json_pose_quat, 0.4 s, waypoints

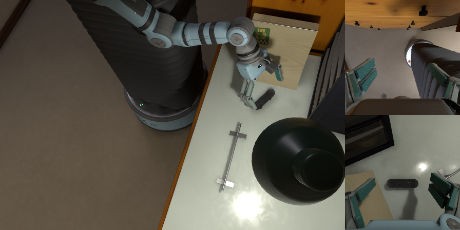R 542 -244 815, 47 -27 -84, -50 -87 0, 120. L 252 289 962, 0 0 -100, 0 -100 0, 120. Camera 516 -680 1645, -26 32 -91, 93 32 -16
{"right": {"position": [0.542, -0.244, 0.815], "rotation": [0.073, 0.928, -0.247, 0.271], "gripper": 0.120}, "left": {"position": [0.252, 0.289, 0.962], "rotation": [0.000, 1.000, 0.000, 0.000], "gripper": 0.120}}

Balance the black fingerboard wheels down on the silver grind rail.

{"right": {"position": [0.539, -0.242, 0.773]}}
